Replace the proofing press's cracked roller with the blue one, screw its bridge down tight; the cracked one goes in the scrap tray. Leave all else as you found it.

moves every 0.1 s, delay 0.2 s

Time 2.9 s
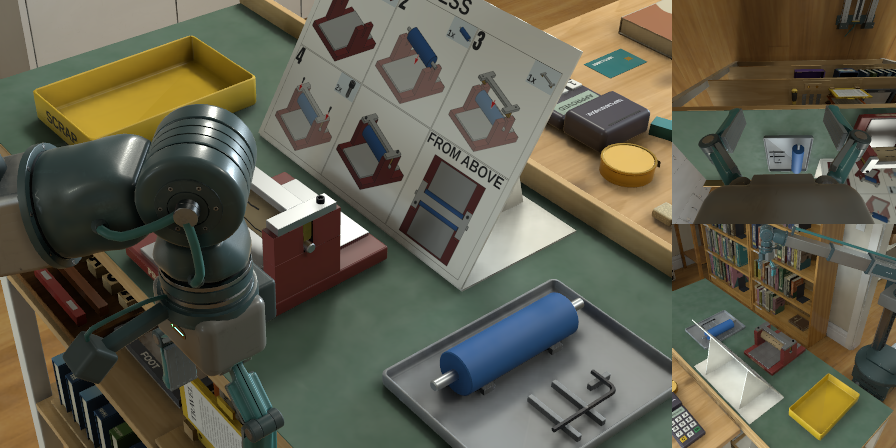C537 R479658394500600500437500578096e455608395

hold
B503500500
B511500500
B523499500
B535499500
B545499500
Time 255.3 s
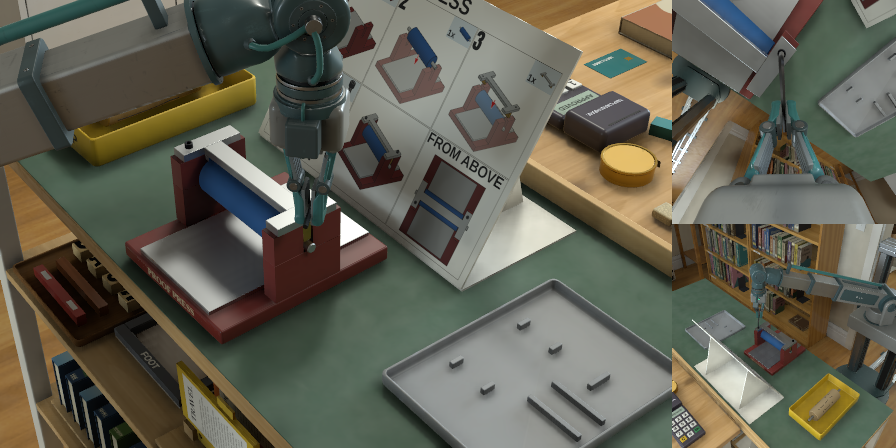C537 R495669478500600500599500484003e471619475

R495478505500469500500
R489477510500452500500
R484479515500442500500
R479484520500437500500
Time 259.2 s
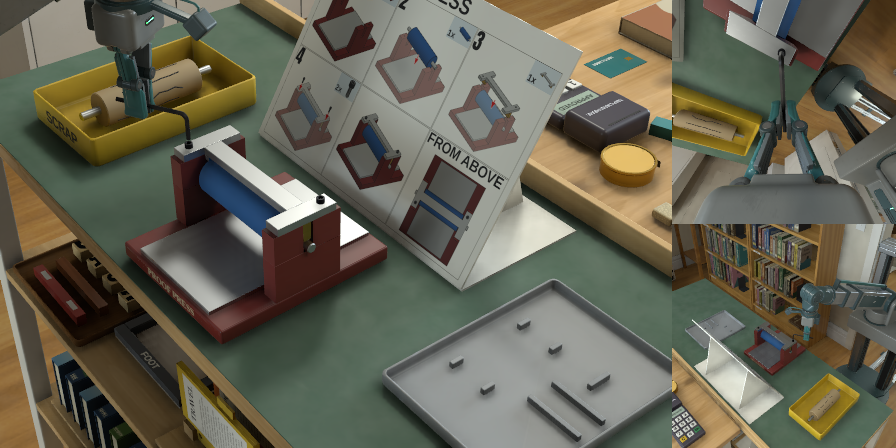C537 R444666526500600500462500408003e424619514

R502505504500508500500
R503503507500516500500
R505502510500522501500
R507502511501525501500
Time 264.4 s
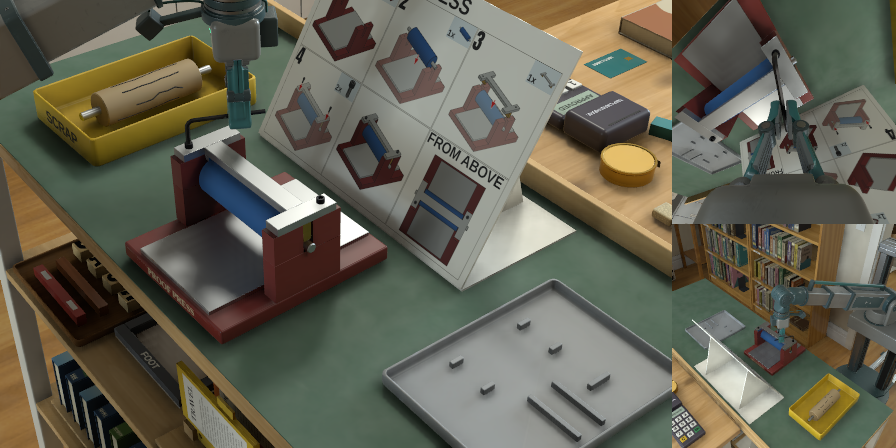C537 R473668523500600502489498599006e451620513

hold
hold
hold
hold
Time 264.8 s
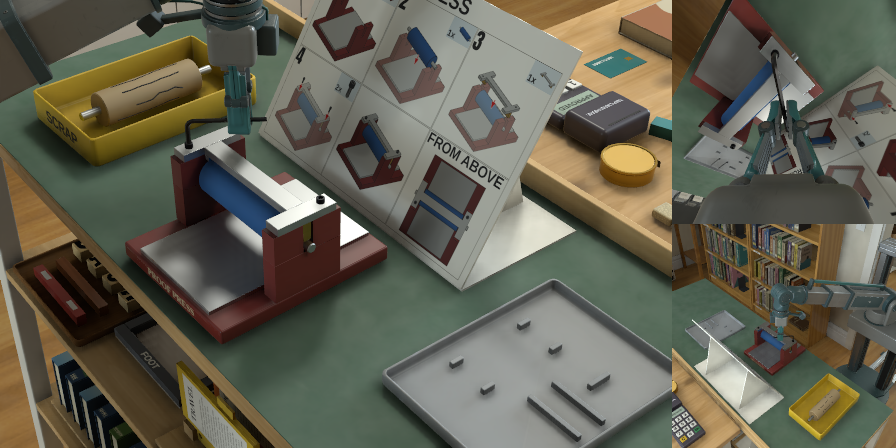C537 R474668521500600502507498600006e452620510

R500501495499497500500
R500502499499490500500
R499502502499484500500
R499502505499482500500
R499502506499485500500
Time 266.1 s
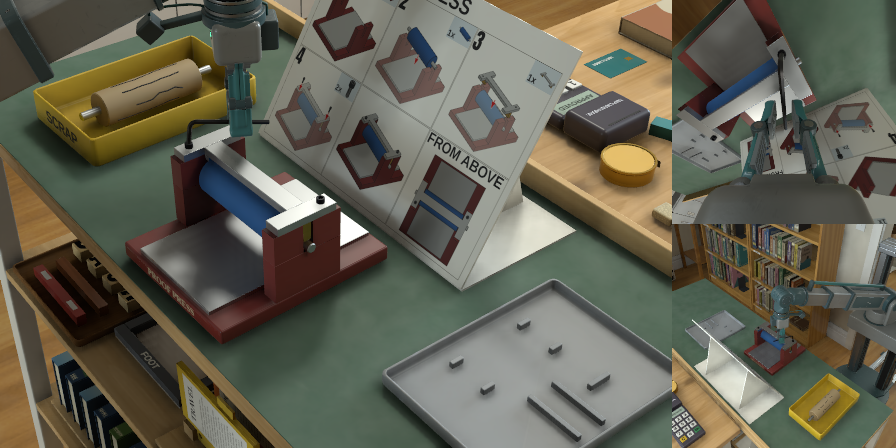C537 R473669523500600500483500599020e452620513

R502501499521501511500
R501503499522501511500
R501503499522502511500
R501502499522502509500
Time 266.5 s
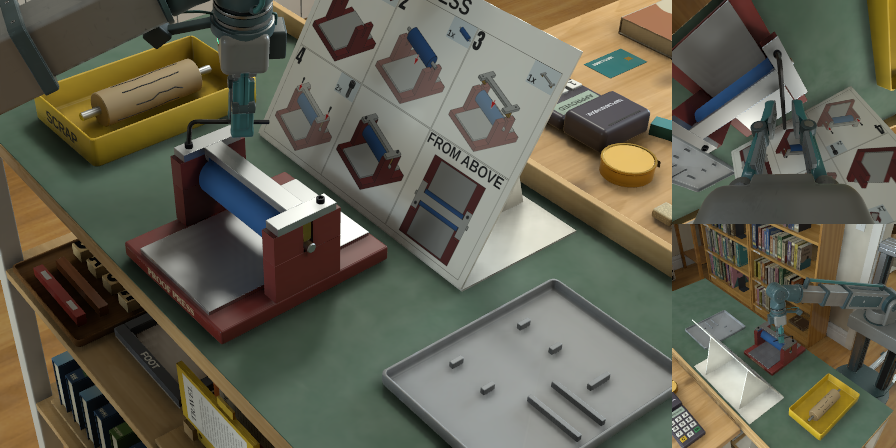C537 R474669523492598517484482597020e456621505

R501500499522503506500
R500499499522503504500
R499500499522503504500
R499500498523503504500
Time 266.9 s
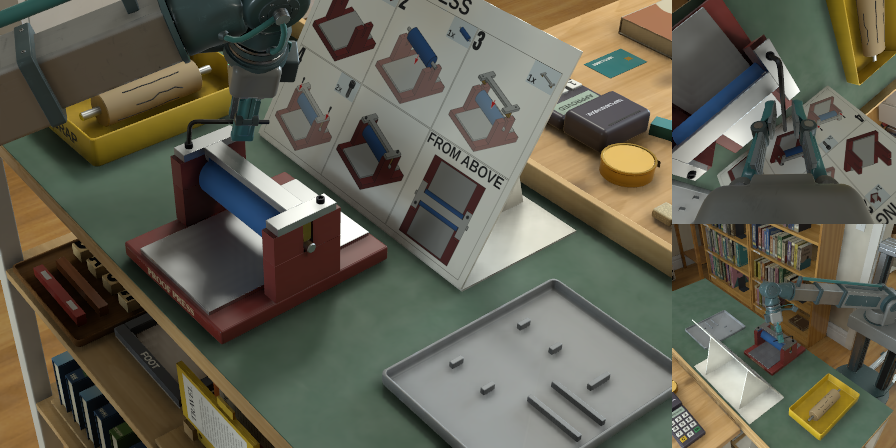C537 R474670522482590540489457590020e461626493

R499500498523503504500
R500500499523503504500
R500500499522503504500
R500500499522503503500
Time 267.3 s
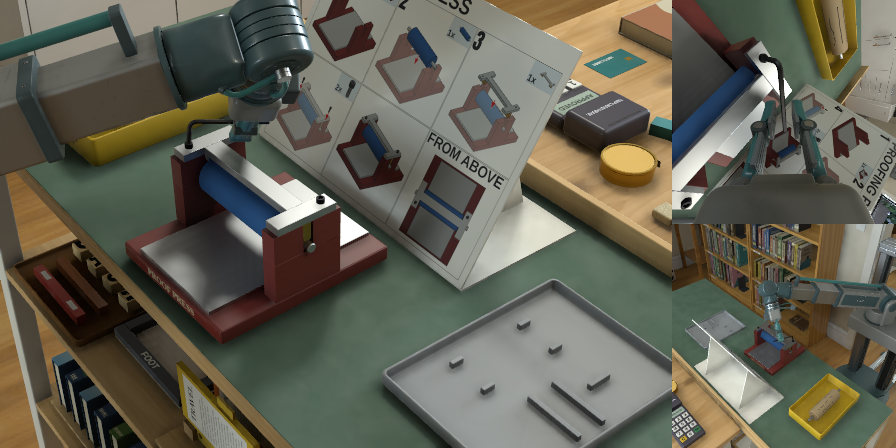C537 R474670522480576562495436577020e461633483

R499500498522503503500
R499500498523503503500
R499501498523503504500
R500501498523503504500
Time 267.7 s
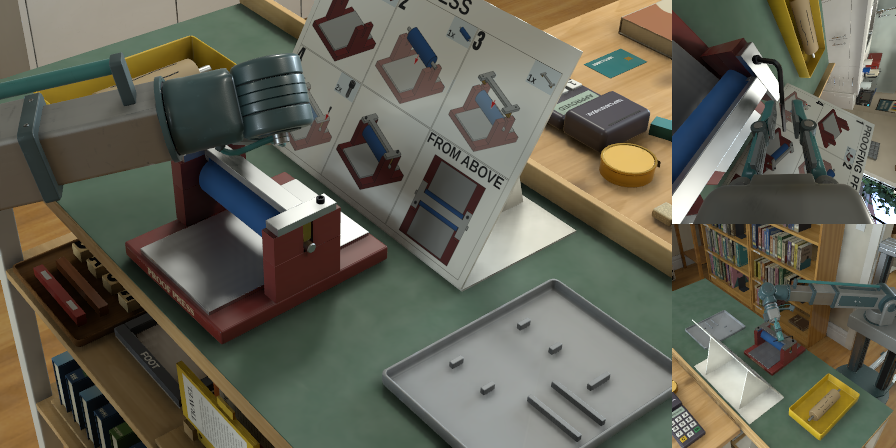C537 R474670522479557579500419558020e461642474

R500501498521503504500
R500501499517502503500
R499500500512501502500
hold
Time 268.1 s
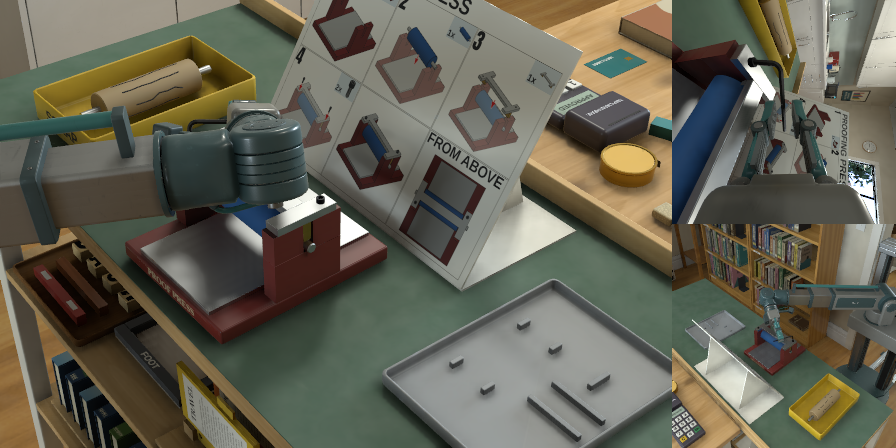C537 R473670521480534592506407536020e460653467

hold
hold
R500501500500500500480
hold
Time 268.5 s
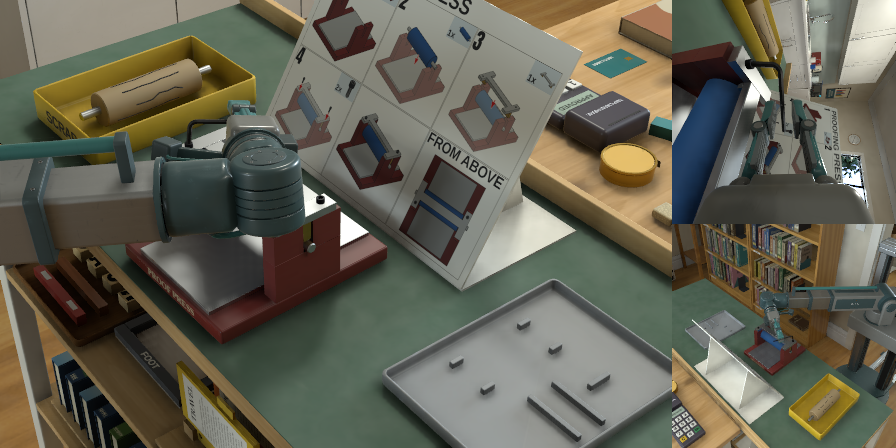C537 R473670521480524595508404526020e460658466

hold
hold
hold
hold
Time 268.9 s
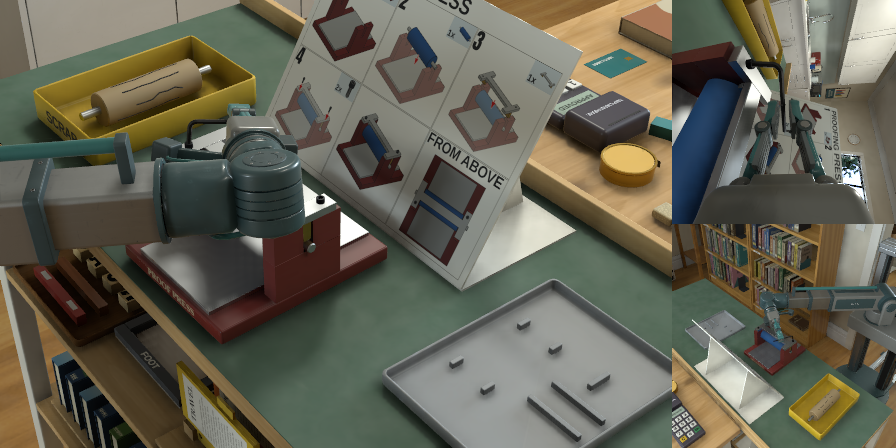C537 R473670521480524595507404526007e460658466

hold
hold
R500495500500500499500
R500490500
R501483499498501500500
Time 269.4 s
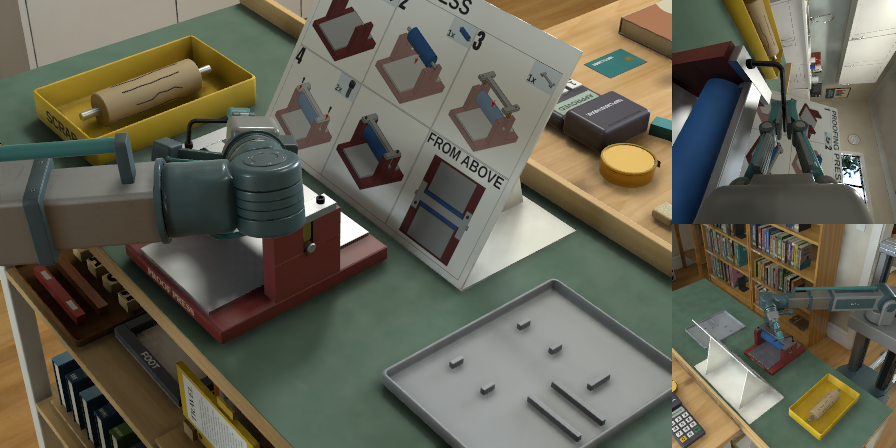C537 R473670521480524595507404526004e460658466

R503477497494503503500
R511470490490506507500
R520466481486510511500
R533471470482515517500
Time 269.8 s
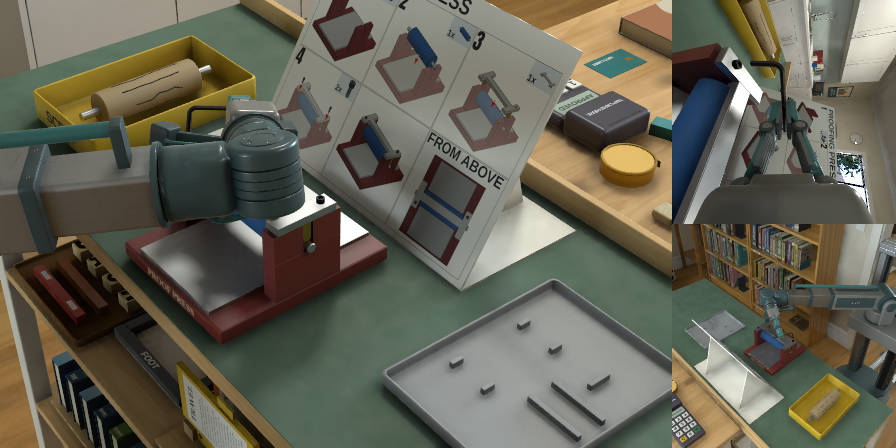C537 R474665521482527594509405529004e459653466

R543481461480519521500
R549494456480522525500
R552504453481524527500
R551511453481525529500
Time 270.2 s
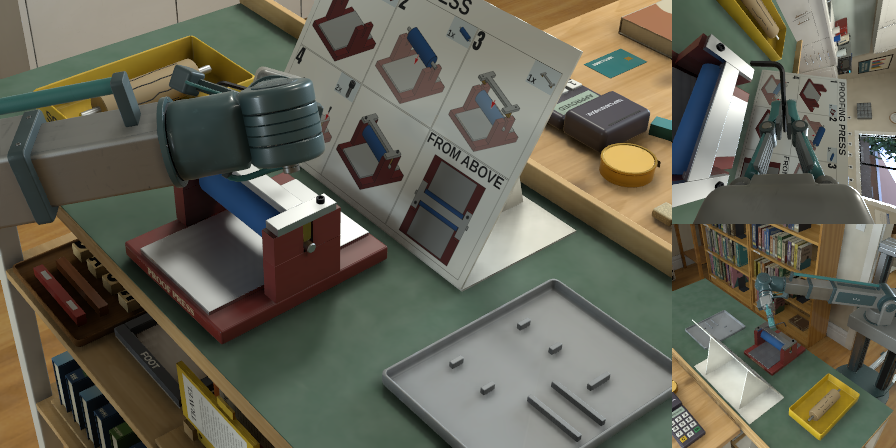C537 R484656511490543590532416544004e464638461

R551515453482526529500
R550518454482527529500
R549520454482527528500
R548522455483528528500
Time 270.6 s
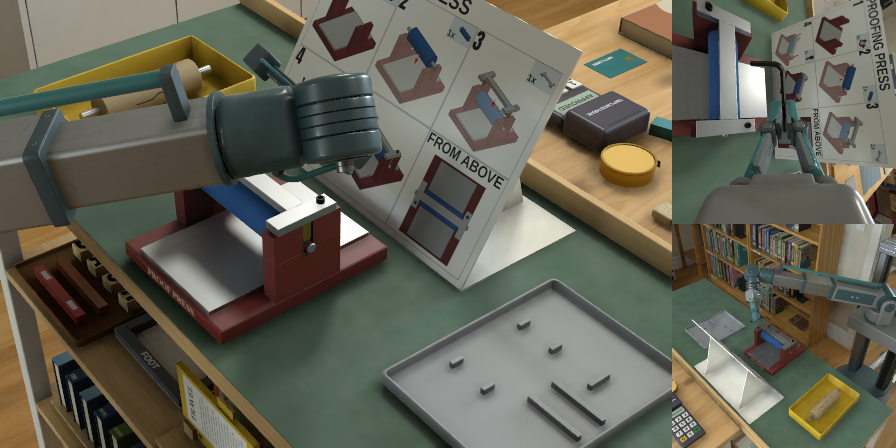C537 R501659496497560580568442545004e477631452

R547523456483529527500
R547524456483530527500
R546525456483530526500
R546526457483530525500
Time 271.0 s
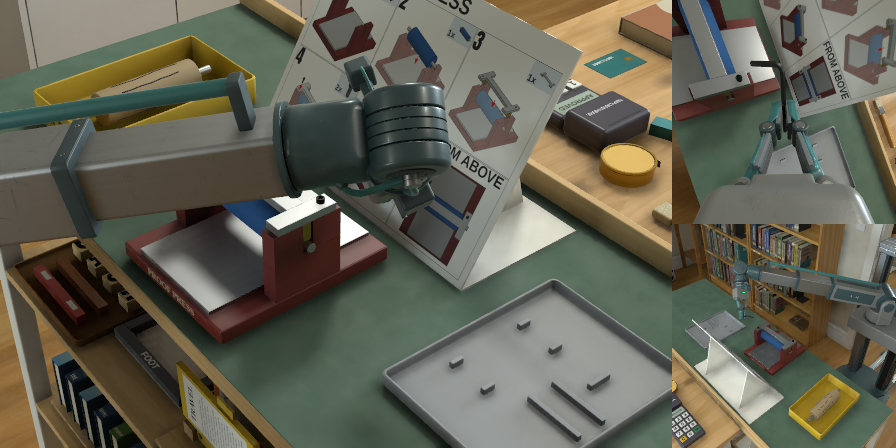C537 R517666481500574568593475528004e491630446

R546527457483531524500
R546528457483532523500
R546528456483532522500
R545529456482533521500
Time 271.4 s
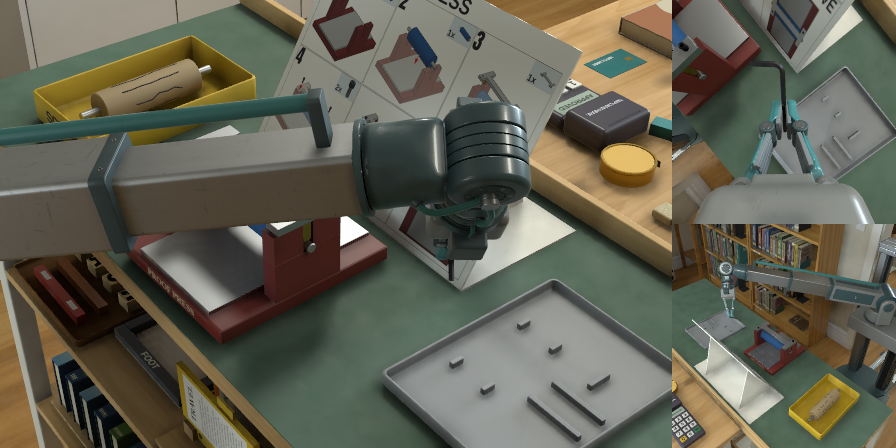C537 R532675468497585553600506496004e507631441

R545528457482533520500
R544528458481533518500
R543528460482532517500
R538525464483529514500
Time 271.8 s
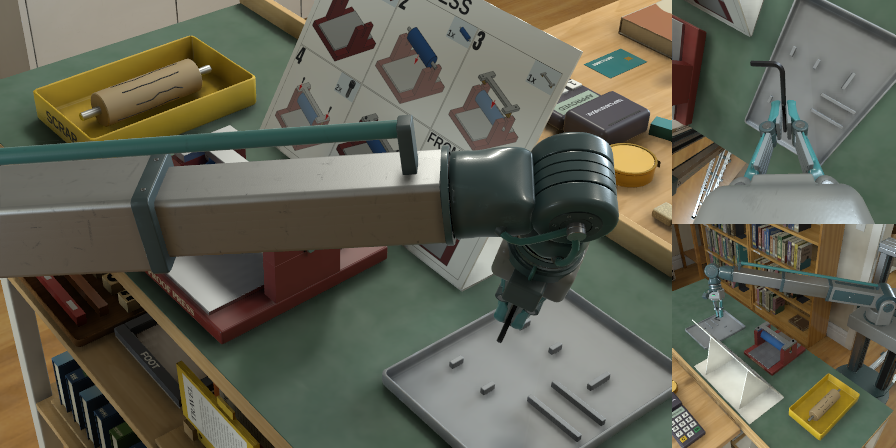C537 R547684453493593537587524457004e525635436

R532521470486524511500
R524517477489517508500
R518513482493511505500
R511508489496506503500
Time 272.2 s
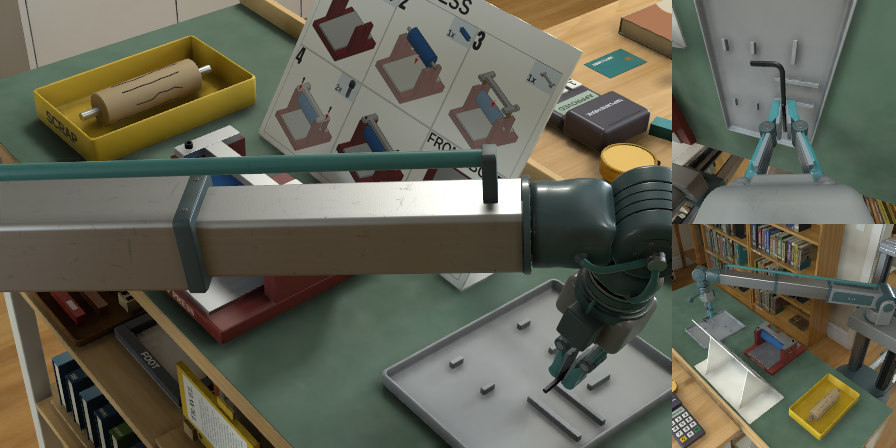C537 R560692442487597523565526429004e541640432

hold
hold
hold
hold
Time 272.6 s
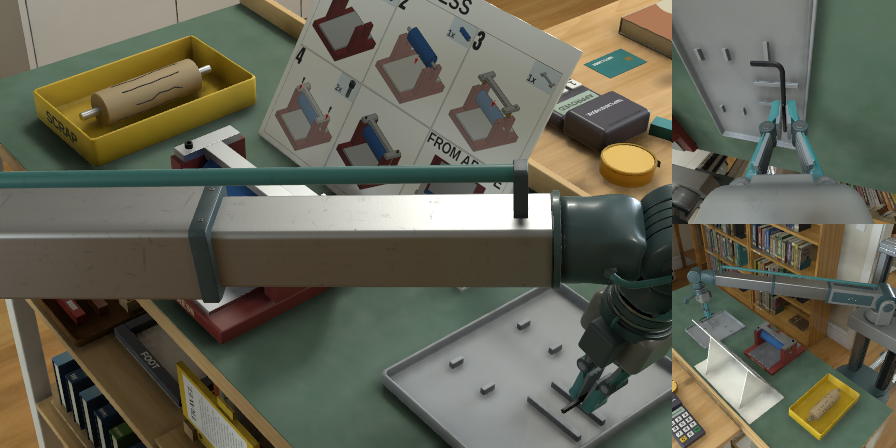C537 R563695439485597519559524423004e547643431

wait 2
R500506503500502499500
R500513505500503499500
R499517506
R499516505
R499514504
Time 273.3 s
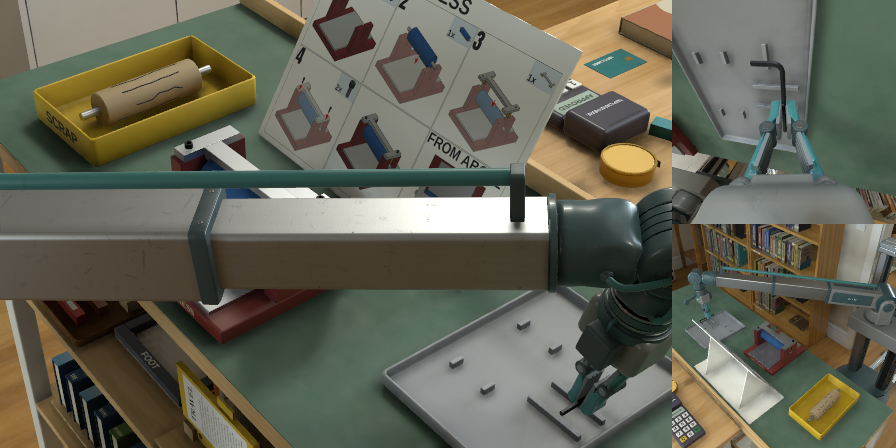C537 R563697439486597519557524422004e547644431

R499511503
R499509502
R499507502500500500510
R499506501500500500507
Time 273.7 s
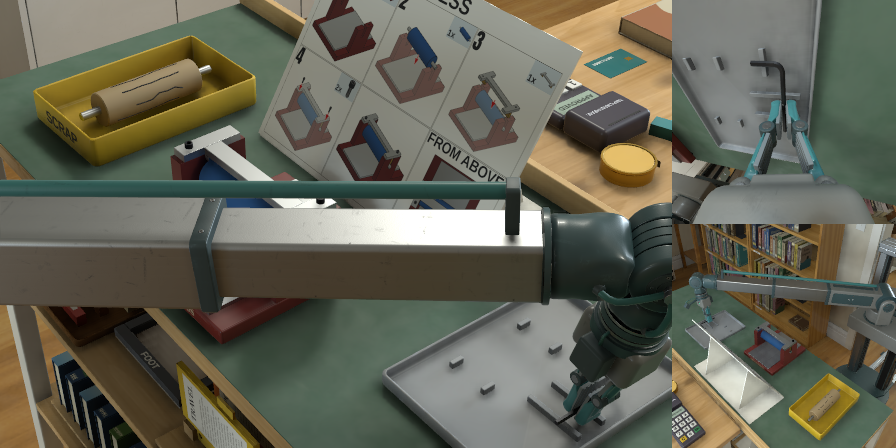C537 R563702441486597519557524421004e546648432

hold
hold
hold
hold
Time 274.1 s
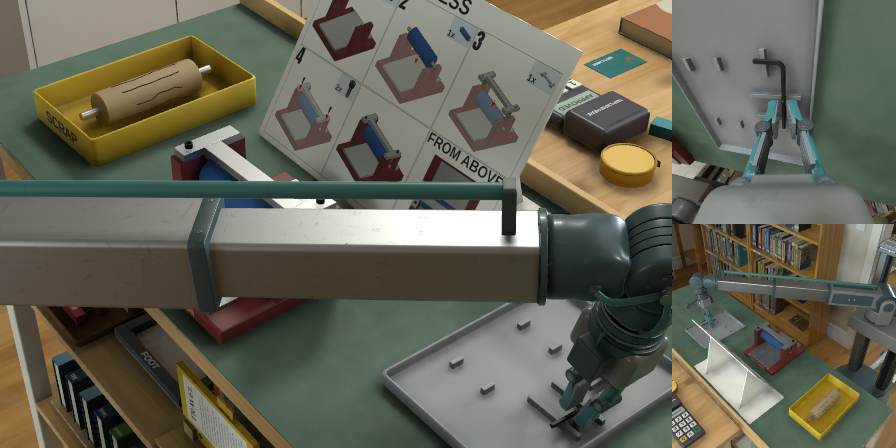C537 R563702441487597519557523421012e546649433

hold
R500499500
R501493499500500501540
R502484498500500501540
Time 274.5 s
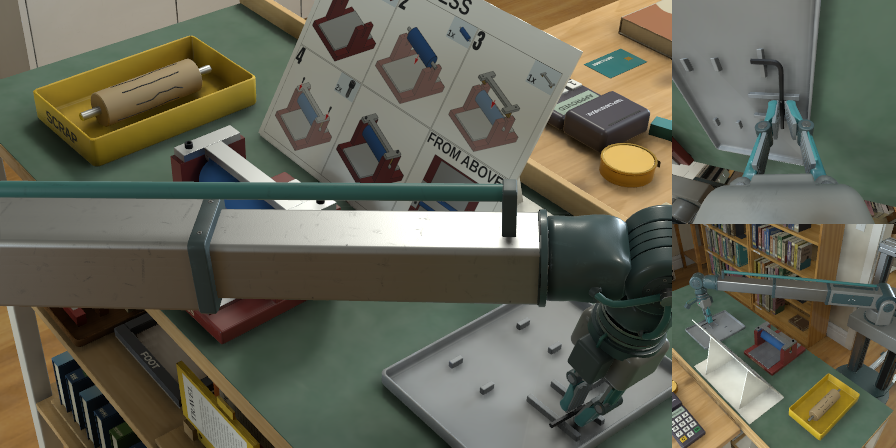C537 R563702441487597519557523421012e546649433

R503474496500500501540
R503463495500500501538
R504455494
R504449494
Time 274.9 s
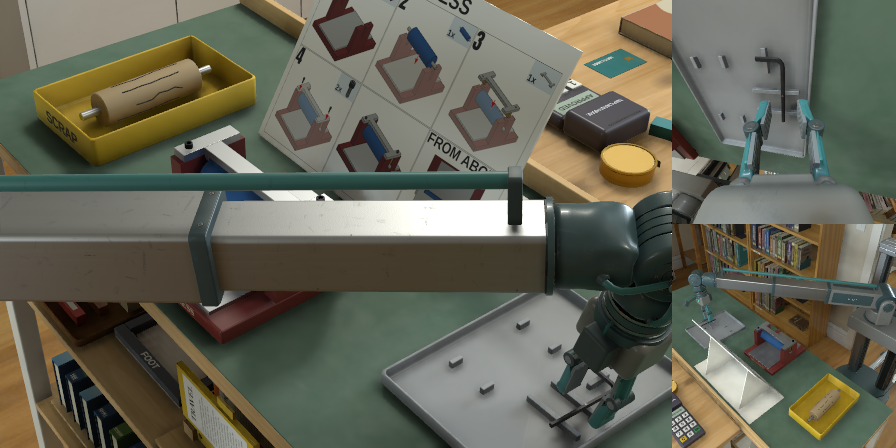C537 R563697440486597519557524421040e546645432

R503448495
R503453496
R502461497
R501475498
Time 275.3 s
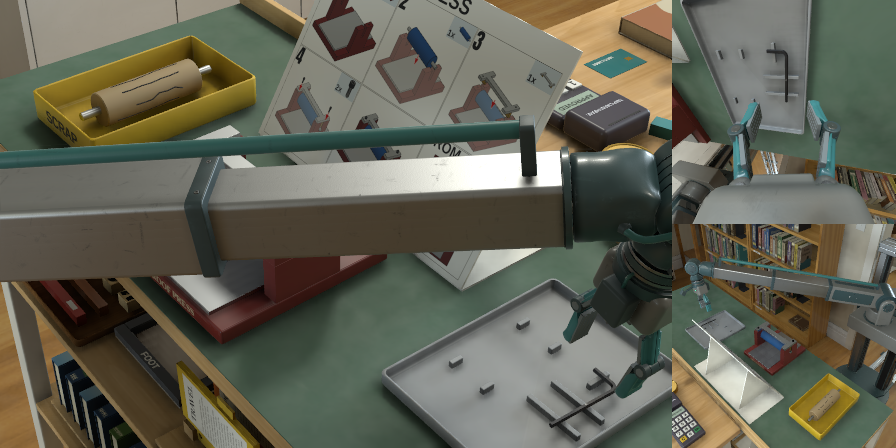C537 R565681438486597519557524421059e548632430

hold
hold
hold
hold
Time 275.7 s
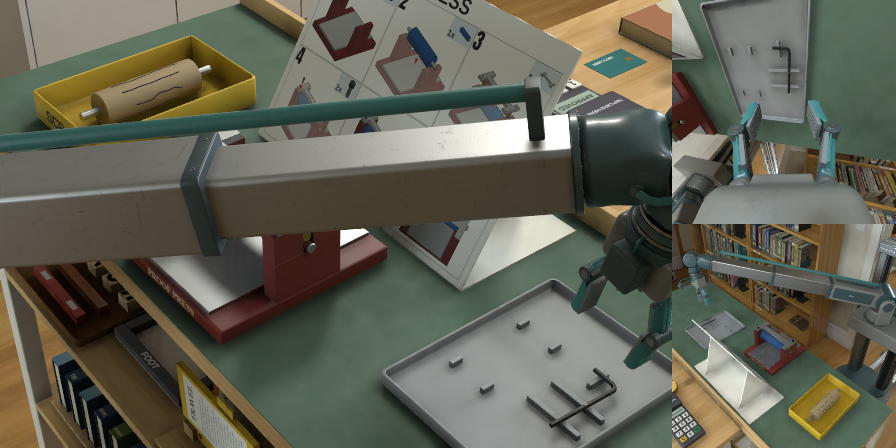C537 R565673438486597519557524421059e549622430

hold
hold
hold
hold
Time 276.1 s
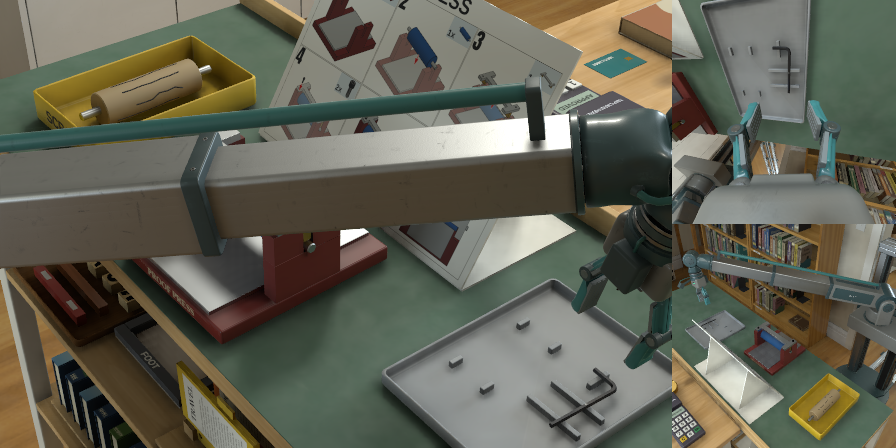C537 R565673438486597519557524421059e549622430

hold
hold
hold
hold
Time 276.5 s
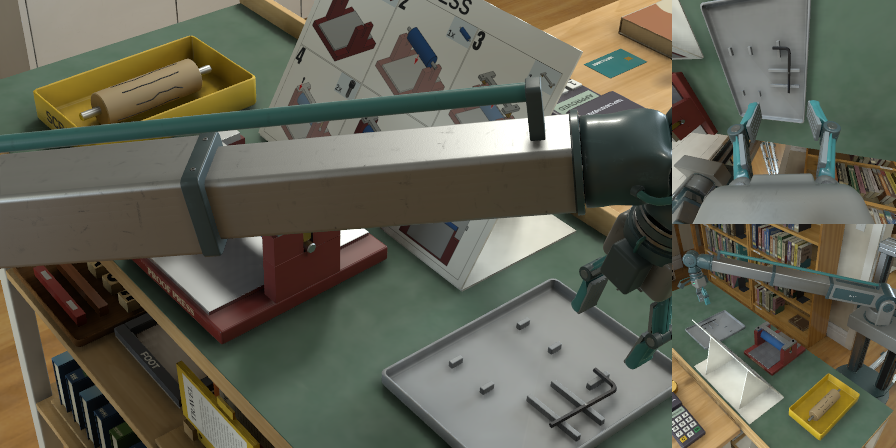C537 R565673438486597519557524421059e549622430

done
